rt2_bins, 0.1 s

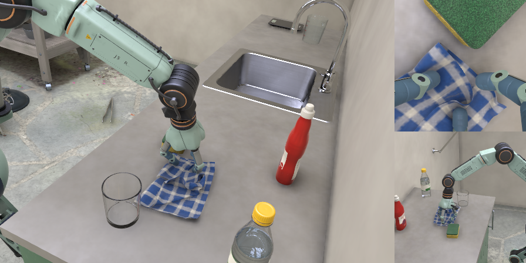R 531 263 930, 5 27 -96, 89 43 17, 45, tips 0 -33 145, 24 14 145, -27 15 145. Camera 759 -344 1469, -28 78 -56, 91 40 11

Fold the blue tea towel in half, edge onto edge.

0 128 128 128 127 128 128 123 128 127 129 128 128 128 127 128 128
